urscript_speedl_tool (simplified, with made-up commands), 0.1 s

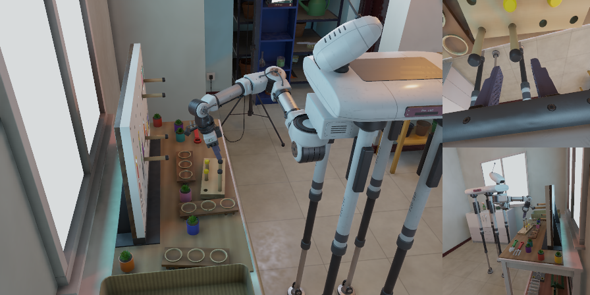R -11 935 1376, 32 95 4, -12 0 99, 42. Base. Camera 1116, 0 55 83, 100 0 0

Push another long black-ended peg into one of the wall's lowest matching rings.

speedl(in_tool([0.016, 0.001, 0.090, 0.00, 0.00, 0.00]), a=5)
rq_move(157)
set_base([0.000, 0.000, 0.00])
